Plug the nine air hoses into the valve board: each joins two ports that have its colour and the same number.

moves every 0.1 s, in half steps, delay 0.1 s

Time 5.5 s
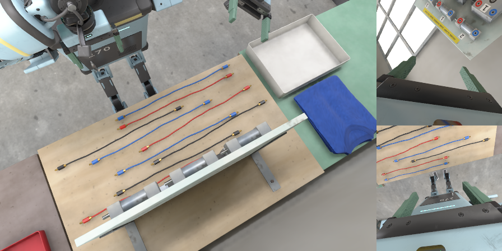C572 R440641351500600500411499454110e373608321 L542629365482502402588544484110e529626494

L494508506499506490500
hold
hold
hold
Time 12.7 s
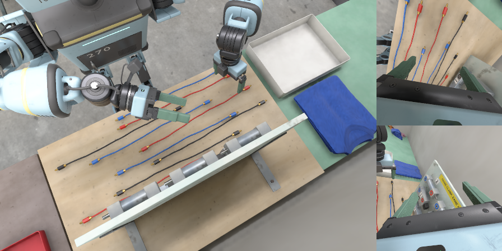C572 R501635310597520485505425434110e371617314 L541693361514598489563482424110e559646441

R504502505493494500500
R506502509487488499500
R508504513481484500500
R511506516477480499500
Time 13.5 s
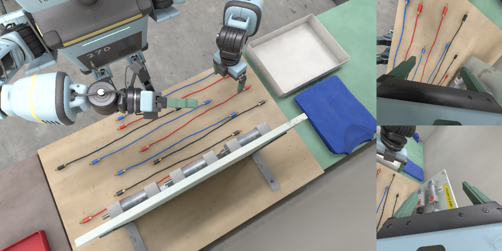C572 R505638316598517504517409463110e374619313 L541693361514598489563482424110e559646441

R500544536455460504500e513516492
R494556534451458506500
R487570532450456508500
R479580529447452511500
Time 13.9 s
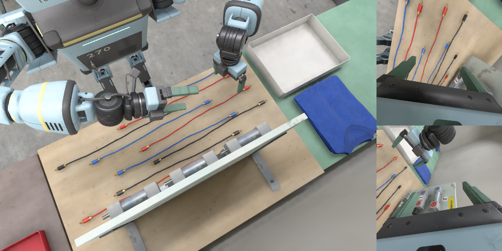C572 R503651324592528529526404509110e377623311 L541693361514598489563482424110e559646441

R470592524445450515500e514518493
R461602515444450516500e514522490
R450612503444448521500e517520492
R439614491445446526500e516518494
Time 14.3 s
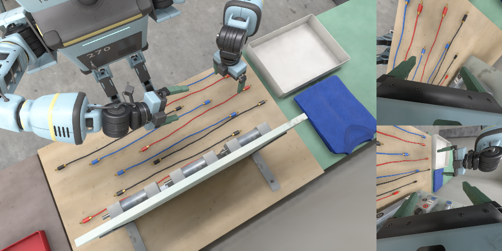C572 R495672328572554544523422558110e380626309 L541693361514598489563482424110e559646441

R429620478447446530500e516520494
R421614463449446531500e518518495
R414608452450448537500e515518495
R409598439452450541500e518520495
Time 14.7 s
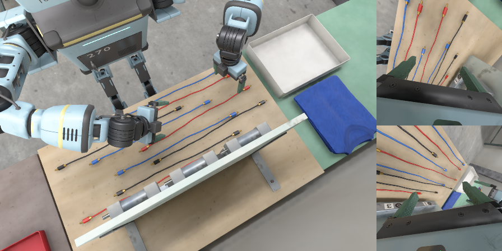C572 R478697320538584539507455589110e383631308 L541693361514598489563482424110e559646441

R405588429456452543500e518522495
R405572422460456543500e515520495 Le499494502
R406558420463460545500e515520495
R410538418463464545500e517514496
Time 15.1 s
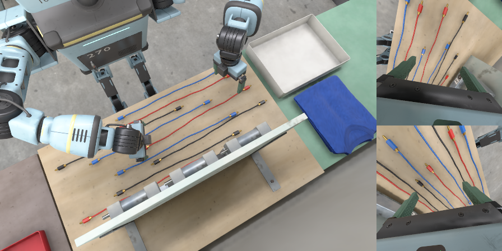C572 R457713304498599517485483597110e386636307 L541693361514598488563482424110e559645441

R417530422468468546500e517518496
R423514424472472544500e514516497
R431502429476476541500e511514498 Le501504498
R440494438478480538500e512510500
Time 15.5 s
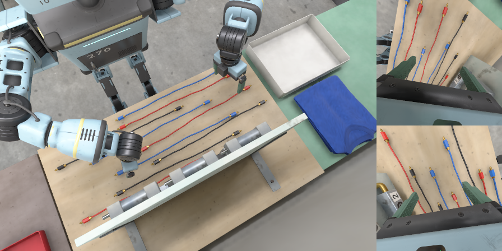C572 R440718287465593492466496594110e389640306 L541693361514598489563482424110e559647441

R448490447478484534500e513512499
R456490457482488531500e508514498
R466484464485490526500e510510499
R474488471489494521500e507508500
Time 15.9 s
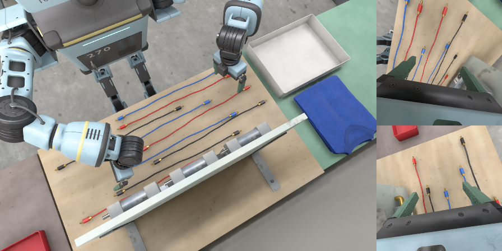C572 R431715278448582477458499591110e390641306 L541693361514598489563482424110e559646441

R481488478490496515500e503506499
R487492487493496510500
R494494494497498505500
R498500499
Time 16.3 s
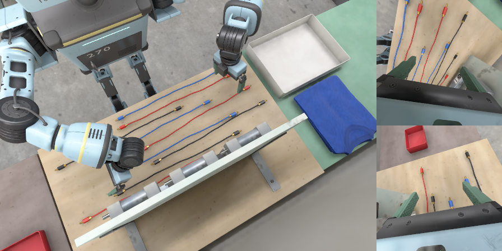C572 R427713273440574470455500589110e391643306 L541693361514598489563482424110e559646441

hold
hold
R501506498500500500460 L502508494502502497460
R504510498500500500460 L505518484506504494460
R509520494500500500460 L511534472511506490460
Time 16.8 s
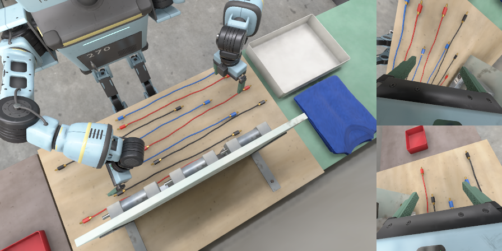C572 R428714273440574470455500589096e391643306 L541694360515598490562482423096e559646438

R512526489500500500460 L516546460515508484460
R515532488500500500460 L518556454519510479460e487492418
R515534488500500500461 L518560450520512477464e483494413
R515534488 L519562448520512477500
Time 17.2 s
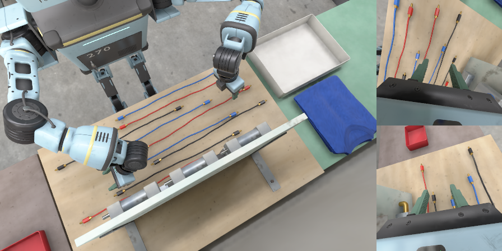C572 R430720271440574470455500589038e396649306 L544705351527596500555485418038e557645422

R515534488 L520562446520512477500
R516532486500498500500 L520560446520512477500
R516536486 L521562449521512478500
R515536488 L521562449521512478500
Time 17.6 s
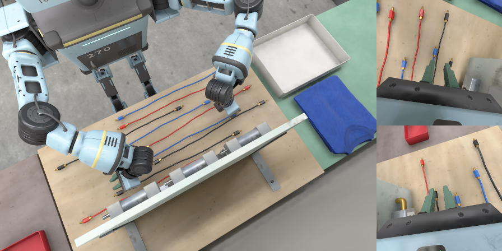C572 R434727269440574470455500589021e401655307 L548719340543589512544490411024e550649402

R516534489 L519562448520512477500
R515532488 L517556452517512480500
R514528490 L516548458515510481500
R510520492 L513536468511508486500
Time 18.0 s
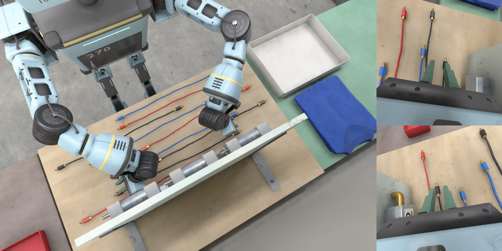C572 R437735266440574470455500589021e405662309 L552732329558579520535497407024e540658385

R505512496 L508524481507506493500
R501506498 L504510491502502497500
hold
R500500500
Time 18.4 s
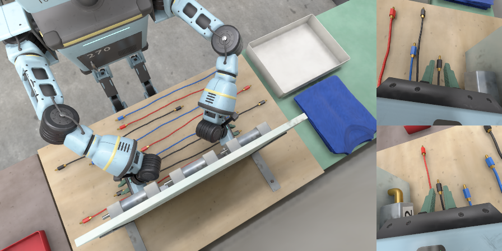C572 R438737265440574470454500589021e407664310 L554737325563575522533500405024e536661382

hold
hold
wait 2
R495506497 L506508499501498498500
R491516492 L508516498501496498500
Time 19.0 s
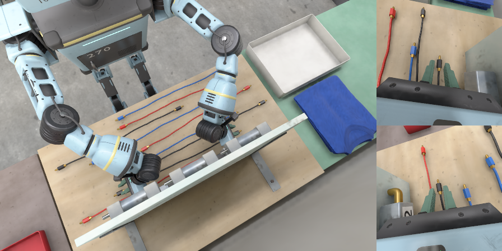C572 R438737265440574469454500589021e406664309 L554737325563574522533500406024e536662381

R486528489 L513528499500496500500
R484532487501498498500 L517534499500496500500
R487534491 L516536501500496500500
R489532495 L509530501
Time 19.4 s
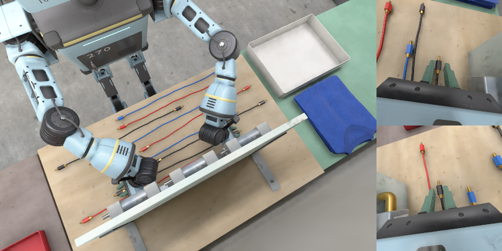C572 R434744263441575469454500589021e405668309 L557744325562574525536500407024e535667380

R495524497 L504522500
R498514499 L503516499
R500508500
hold
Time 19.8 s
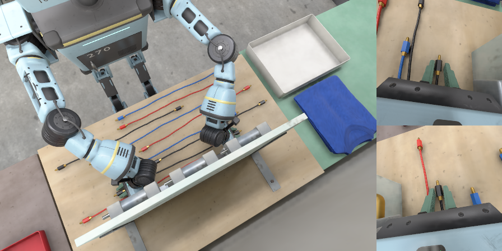C572 R434747262441575469454500589021e405670309 L558748325562574524536500407024e534669380

hold
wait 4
R500504500500500500479 L500502500500500500476
hold
hold
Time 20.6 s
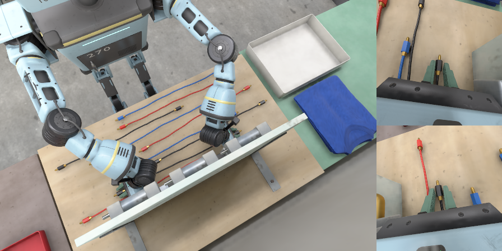C572 R434747262441574469454500589021e405670309 L557748325562574524536500407015e534669380

hold
hold
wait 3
R501494503 L499492502
R501482506 L495480504
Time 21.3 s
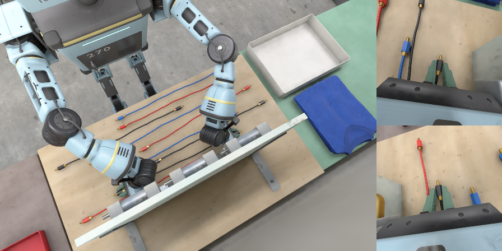C572 R434747263441574469454499589015e405670309 L557748325562574524536500407015e535669380

R500460512 L488460507
R500444519 L484446511e510456511
R499432521 L482432512
R499428521500498500500 L482428512
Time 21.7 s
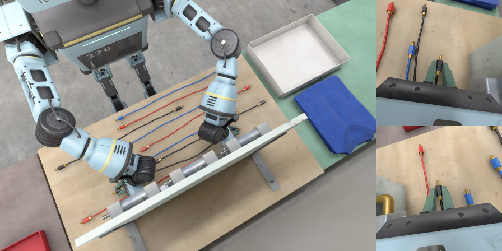C572 R434738265441575469453500589015e401660307 L555738327563574524536499407015e537660382

R497436515500494500500 L485434509500506500500
R501442510498488499500 L485440505499514502500
R503454507499478497500 L485450497498522503500
R506464502499472497500 L487458494496528502500
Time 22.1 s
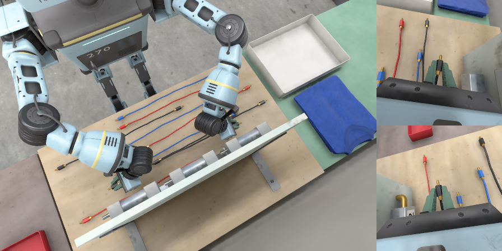C572 R434724268444575464447501585015e396650306 L552724328564575519529499404015e540651387

R507472497499468494500 L486462489494532501500
R507474497499464494500 L484464487494534501500
R507476497499464494500 L484466487496534502500
R508476498499464494500 L483468486496536502500
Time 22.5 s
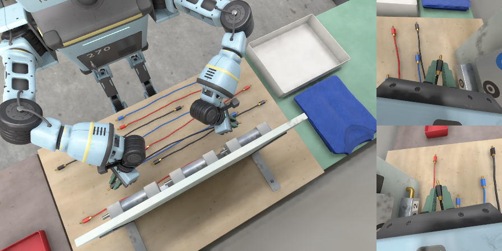C572 R435718268458576451427504569015e388642305 L548715326565576500505496400015e544644394

R511478498499464494500 L476474482495536504500
R513480499498464496500 L468482477493534503500
R514484500498464496500 L456492472494534501500
R516486501499466494500 L450496467494534501500e493488496
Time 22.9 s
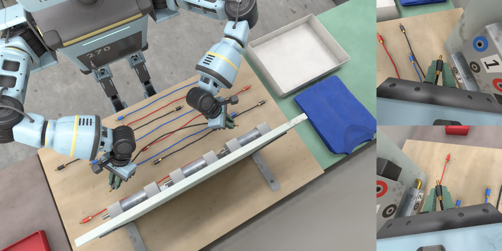C572 R438713268476577441412508546015e381638305 L542710322561577480479491403015e545642397

R518488502499464494500 L445498464496532502500
R518486502499464494500 L442500465496532502500
R517488504499464494500 L444506466496534502500
R519488503499464494500 L445508464493534503500
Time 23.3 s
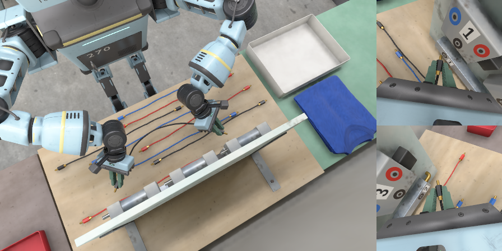C572 R442710268496577436403512521015e373636304 L530710314553576463455488411015e543641395

R523490505499464494500 L441518462493532503500
R524494506499464494500 L440530461494532501500
R526498505499464494500 L436542459496530502500
R527498506499464494500 L435550458496530502500
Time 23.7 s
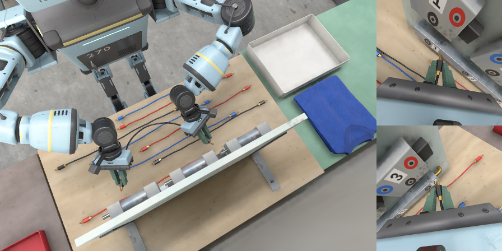C572 R447708270517576437402516493015e366636304 L517715306541575448435484426015e541645390

R528498509499464494500 L435552460494530501500e476532463
R528498509498466496500 L437552461494530501500e475530465
R526498507498468496500 L440550464496530502500
R524500506500470496500 L447544468496526502500
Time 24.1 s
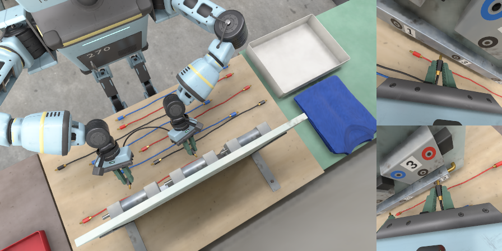C572 R452708271533574442406519471015e363637304 L504725299529574439422481440015e537650384

R518500505500478496500 L461530475497518501500
R511500502499486497500 L475522484497512501500
L488510492
L497502501500502500500
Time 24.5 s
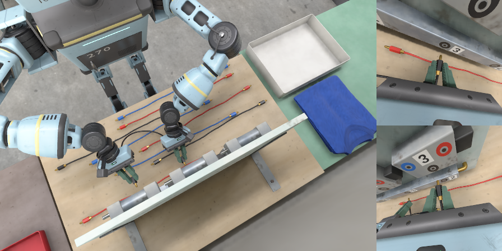C572 R456708272545573449414521454015e360639303 L494733293518573434414479453015e534657379

hold
R500500500
hold
hold
hold
